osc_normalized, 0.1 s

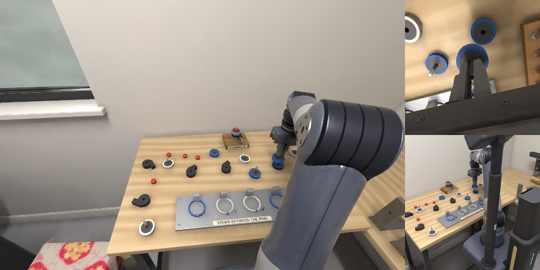R 481 -212 110, 0 0 -100, -1 -100 0, 7. Base. Camera 27 145 584, 78 -7 -62, -9 -100 0

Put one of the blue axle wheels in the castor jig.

[-0.135, 0.048, 0.000, 0.000, 0.000, 0.000, 1.00, 0.000, 0.000, 0.000]
